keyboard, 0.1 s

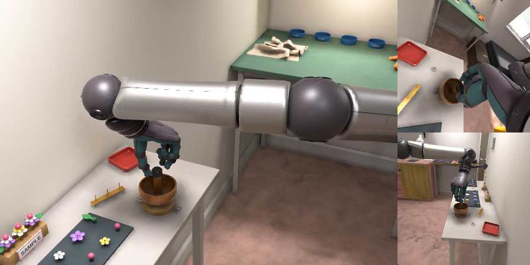R -91 532 758, 0 100 -1, 71 0 70, 32, tips 15 23 125, 23 71 126, 6 70 125, -10 40 66, -21 39 59. Camera 640, 0 51 86, 100 0 0

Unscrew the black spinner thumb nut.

> f1 s1 x1
